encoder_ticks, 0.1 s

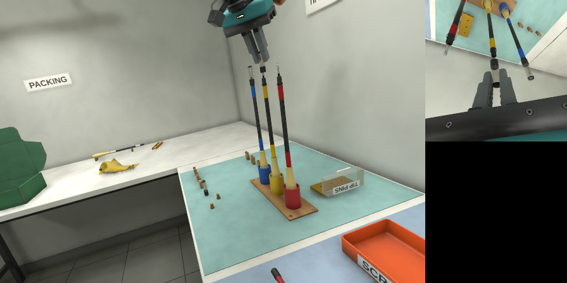R joints -26 -6 92 1 68 -3, 625 278 1117, 39 21 -90, -48 88 0, 12. Base. Camera 293 -201 1092, 31 91 -28, 91 -37 -20
1755,1982,3092,2063,2820,2014,12,0,0,2048

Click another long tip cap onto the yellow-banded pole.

1755,1981,3102,2063,2811,2013,0,0,0,2048
